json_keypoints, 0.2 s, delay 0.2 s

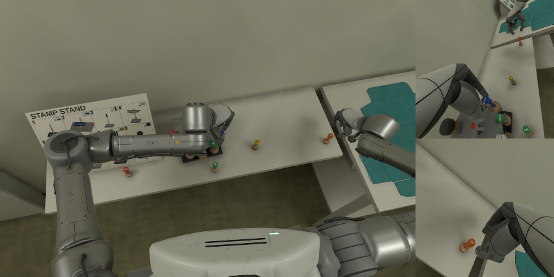R 490 -608 106, 1 -1 -100, 100 3 1, 18, tips 15 26 134, 17 75 135, 6 47 80, -11 43 71. L 536 -139 233, -1 1 -100, -56 83 1, 7, tips 16 -33 134, 17 -65 135, 7 -48 68, -11 -47 60. Base. Camera 81 28 1144, 43 -11 -90, -25 -97 0
{"right": {"points": [488.6, -606.9, 226.2, 470.9, -608.1, 106.0, 509.4, -606.9, 106.5], "thumb": [14.6, 26.4, 134.1], "index": [16.6, 75.3, 135.3], "middle": [6.4, 46.9, 80.0], "ring": [-10.8, 43.5, 71.3]}, "left": {"points": [537.3, -140.0, 353.0, 528.5, -127.9, 233.2, 543.6, -150.1, 232.8], "thumb": [15.7, -33.4, 134.1], "index": [16.9, -64.8, 135.5], "middle": [7.2, -48.3, 67.8], "ring": [-10.7, -47.0, 60.1]}, "base": [0.0, 0.0, 0.000]}

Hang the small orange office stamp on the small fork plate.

{"right": {"points": [489.5, -614.5, 208.8, 471.6, -614.9, 88.6, 509.4, -614.6, 88.9], "thumb": [14.5, 26.6, 134.1], "index": [16.5, 74.9, 135.3], "middle": [6.2, 47.2, 80.2], "ring": [-10.9, 43.5, 70.8]}, "left": {"points": [623.2, -174.6, 336.8, 617.6, -165.7, 216.9, 627.7, -182.9, 216.8], "thumb": [16.5, -45.9, 130.5], "index": [18.8, -52.7, 131.4], "middle": [7.1, -47.6, 68.1], "ring": [-10.7, -47.1, 60.2]}}
